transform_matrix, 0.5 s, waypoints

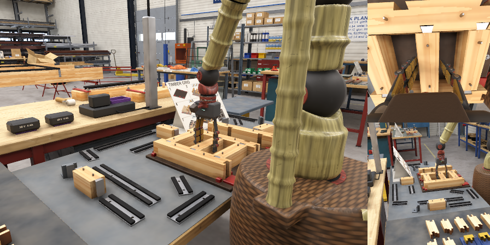R 467 -51 62, -1 0 -100, -97 -22 1, 63. Base. Camera -278 592 436, 78 -56 -27, -58 -82 0
matrix: 0.222 -0.975 -0.006 0.467 -0.975 -0.222 -0.002 -0.051 0.000 0.007 -1.000 0.062; gripper: 0.063
base: 0.000 0.000 0.000

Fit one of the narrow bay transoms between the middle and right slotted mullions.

matrix: 0.239 -0.971 -0.005 0.467 -0.971 -0.239 -0.002 -0.037 0.001 0.005 -1.000 0.120; gripper: 0.068
